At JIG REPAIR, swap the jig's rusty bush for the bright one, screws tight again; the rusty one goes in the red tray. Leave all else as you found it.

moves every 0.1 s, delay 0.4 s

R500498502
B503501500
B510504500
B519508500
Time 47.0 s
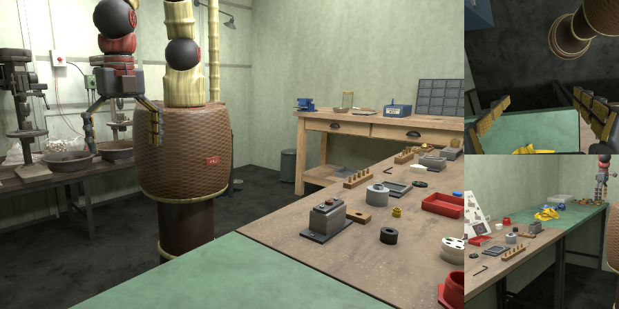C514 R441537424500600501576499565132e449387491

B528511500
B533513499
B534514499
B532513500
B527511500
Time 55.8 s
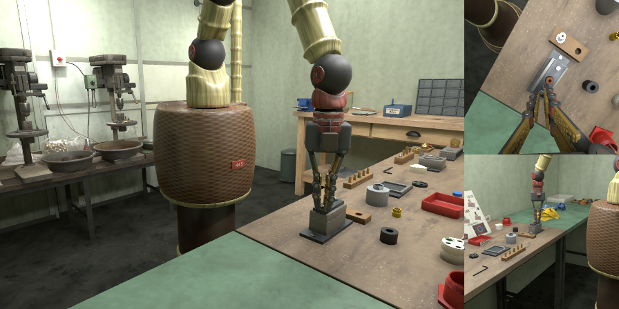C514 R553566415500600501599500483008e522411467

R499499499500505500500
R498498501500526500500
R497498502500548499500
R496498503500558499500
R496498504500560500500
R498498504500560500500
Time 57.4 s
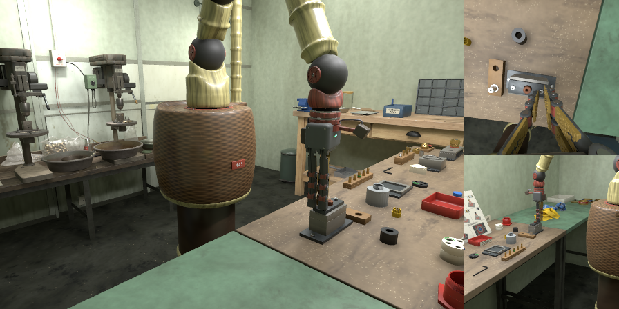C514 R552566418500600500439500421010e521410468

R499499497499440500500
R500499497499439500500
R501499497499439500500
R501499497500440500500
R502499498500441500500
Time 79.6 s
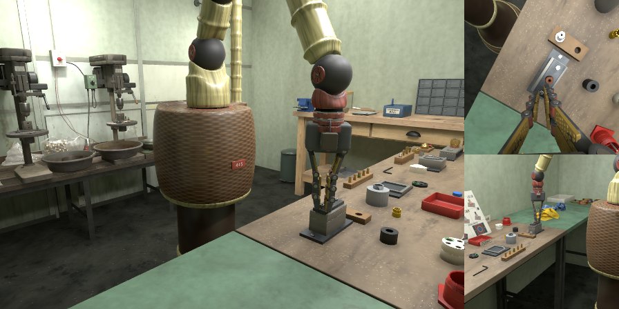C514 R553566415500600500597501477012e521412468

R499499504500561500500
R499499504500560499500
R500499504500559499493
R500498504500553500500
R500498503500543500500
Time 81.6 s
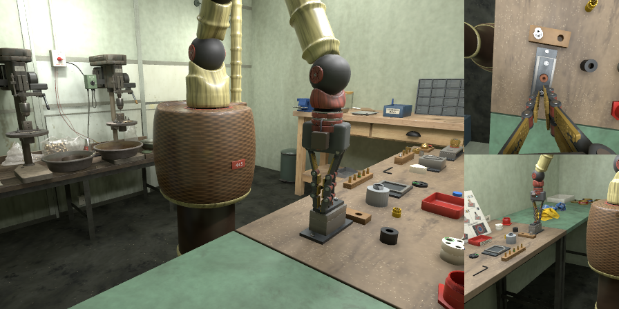C514 R552566415500600500588500452009e520412468

R497499501500547500500
R496498503500559499500
R497498504500560499500
R497498504500560500500
R498499504500560500500
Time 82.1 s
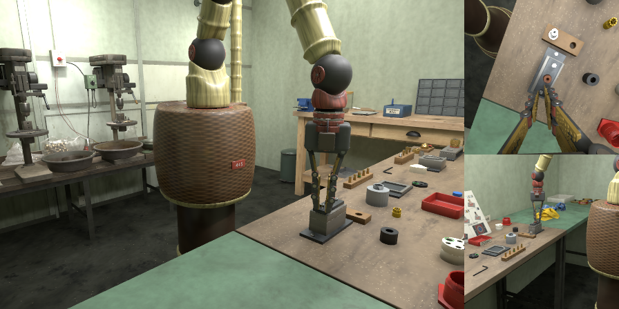C514 R553566415499600500592501460013e521412468

R499499504500561500500
R500498504500559500494
R500498504500553500500
R500498503500543499500
R500499502500526499500
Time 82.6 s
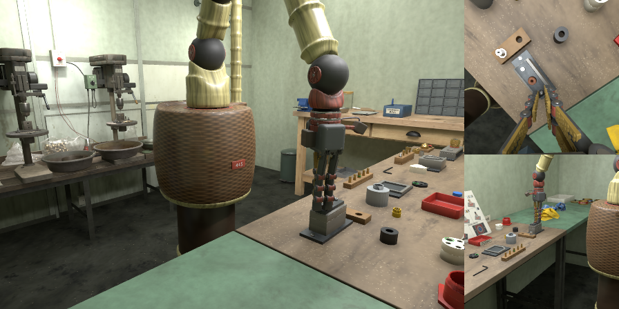C514 R552566416500600500505500400013e520411469

R500498501500507500500
R499498499500478501500
R498498498499453500496
R498498497499442500500
R499498497500440500500
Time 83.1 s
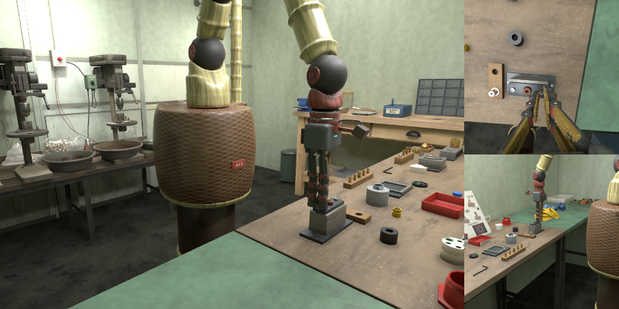C514 R552566418500600500436501423009e520411469

R500498497500440500500
R501498497499440500500
R501498497499440500500
R502498498499441500500
R502498498499447500500
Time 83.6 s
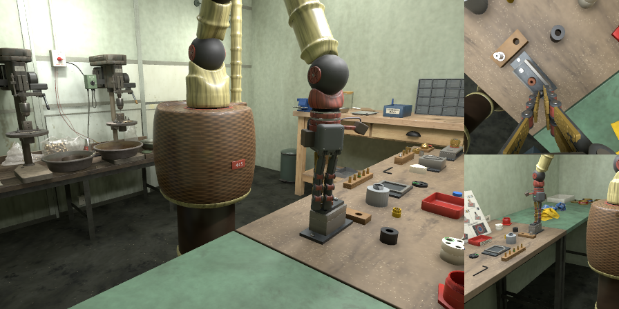C514 R552566416500600501520501402009e520411469

R502498499500457500510
R501498499500474500505
R500498500499493500500
R498498500499522500500
R497499502500547499500
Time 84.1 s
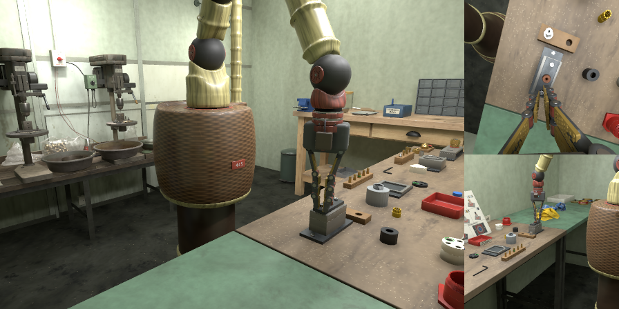C514 R553566415500600500594500467009e521412469

R496499503500558499500
R496499504500560500500
R497498504500561500500
R499498504500561499500
R499498504500560499500
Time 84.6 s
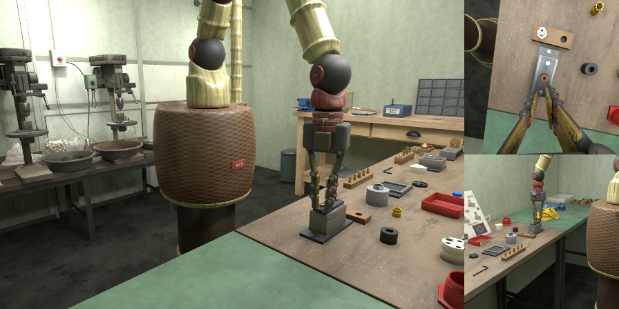C514 R552566415500600500581500441014e520412469

R499499504500559499493
R500499504500554500500
R501499504500545500500
R501498502500526500500
R500498501500509500500
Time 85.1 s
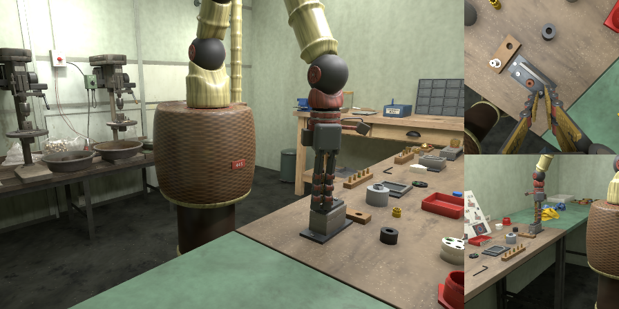C514 R552566417500600500472500404014e520411469

hold
hold
R499499501500500499500
R499499501500500499496
R499499501500500500500
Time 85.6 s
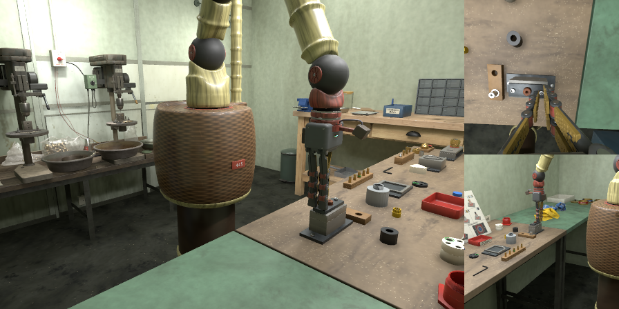C514 R552566418499600500435500424010e520411470

hold
hold
R498499500500475500500
R498499498500451500500
R498499498500441501500
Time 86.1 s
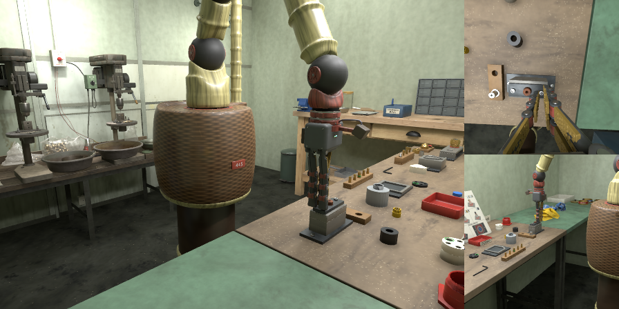C514 R552566418500600500435500424009e520411470

R499499497500440501500
R499499497500440500500
R500499497499440500500
R501499497499439500500
R501499497499441500500
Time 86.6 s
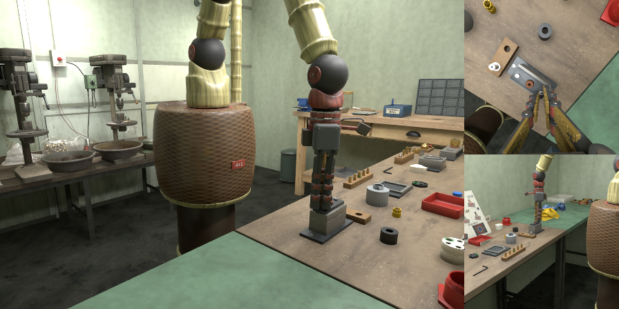C514 R552566417499600501509501400009e520411469

R501499498500447500500
R501499498500457500510
R501499499499474500505
R500499499499493500500
R498499500499522500500
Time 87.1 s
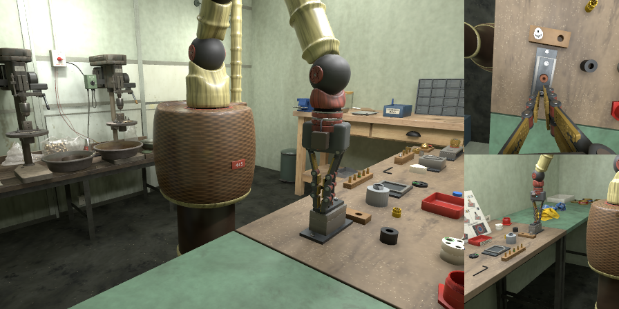C514 R553566415500600500592500460009e520412469

R497499501500547500500
R496498502500558499500
R497498503500560499500
R497498504500561499500
R498498504500561500500
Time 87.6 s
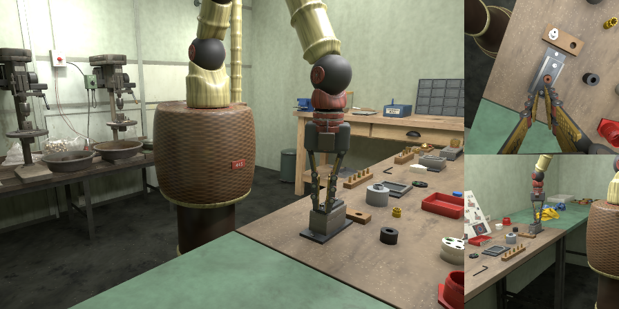C514 R552566415499600500587501450014e521412469

R499498504500560500500
R500499504500559500493
R501499504500553500500
R501499503500543499500
R500498502500526499500
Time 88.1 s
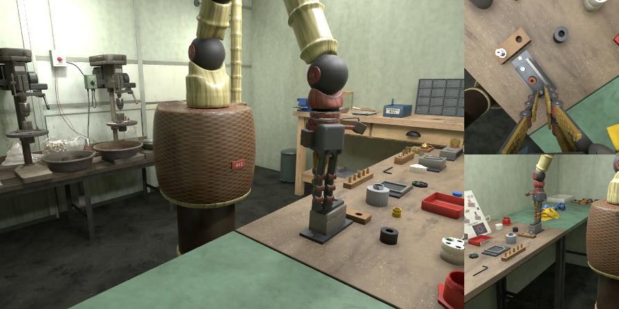C514 R551566417500600500494500400014e520411469

R499498501500507500500
R498498500500478500500
R498498499500453500496
R498498498500442500500
R498498497499440501500
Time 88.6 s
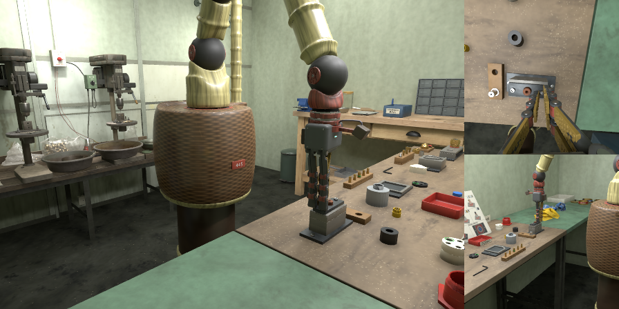C514 R552566418500600500436500423009e520411470

R499498497499440501500
R500498497499440500500
R501498497500440500500
R501498497500441500500
R501498498499447500500
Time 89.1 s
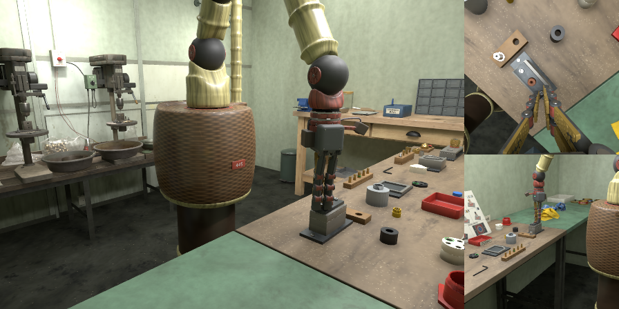C514 R552566416499600500530500405009e520412469

R501498498499456500510
R501498499499473500505
R500498499500493500500
R498498500500522500500
R497498501500547500500
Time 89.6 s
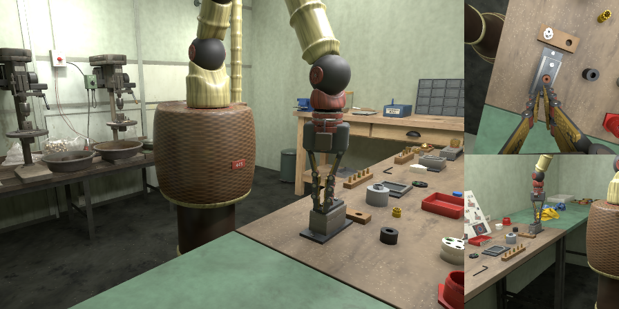C514 R553566415500600500594500467009e520412469

R497498501500559500500
R497498502500561500500
R497498502499561500500
R498498503499561500500
R499498504500561499500
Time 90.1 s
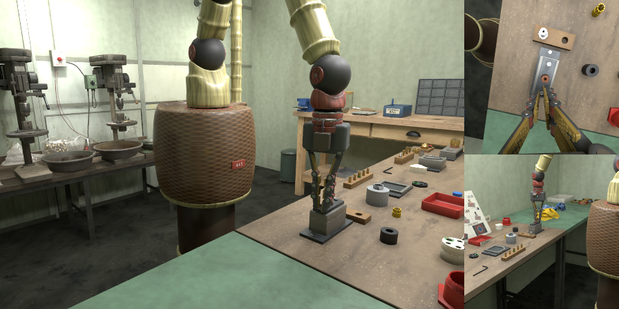C514 R552566416500600500581501442009e520412469

R499499505500559499486
R500499504500553500500
R500498503500543500500
R500498501500526500500
R500498501500507499500
